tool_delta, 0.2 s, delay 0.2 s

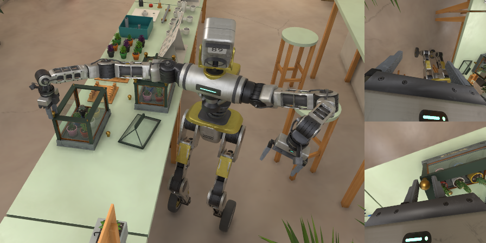R -584 1111 1303, 0 100 0, 21 0 98, 33. L 376 933 849, -24 97 10, -89 -26 37, 110. Base. Camera 1315, 2 66 75, 100 -4 0

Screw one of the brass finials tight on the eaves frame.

R500500500500499399500 L500500500 B500500500
